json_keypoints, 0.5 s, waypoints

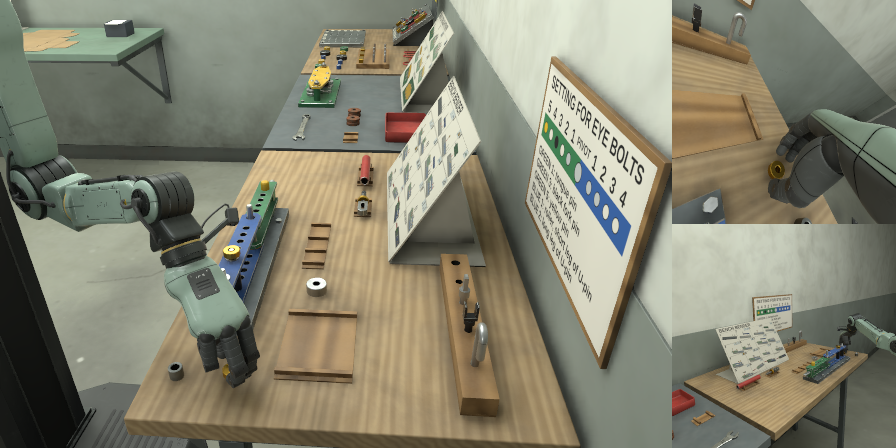R 519 -266 33, 0 0 -100, 66 -76 0, 39, tips 19 27 149, 31 85 150, 8 85 150, -13 48 80. Base. Camera 750 -856 626, -10 86 -50, 99 11 -1
{"arm": {"points": [519.0, -265.2, 152.8, 500.1, -243.4, 32.6, 538.5, -287.8, 32.9], "thumb": [19.4, 27.1, 148.7], "index": [30.8, 84.8, 149.8], "middle": [8.2, 85.1, 149.6], "ring": [-13.2, 48.4, 79.7]}, "base": [0.0, 0.0, 0.000]}

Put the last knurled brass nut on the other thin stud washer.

{"arm": {"points": [519.3, -264.5, 140.7, 501.2, -243.4, 20.6, 538.5, -286.5, 20.9], "thumb": [19.4, 29.1, 148.7], "index": [30.8, 84.2, 149.8], "middle": [8.2, 84.1, 149.6], "ring": [-13.3, 48.3, 80.0]}}
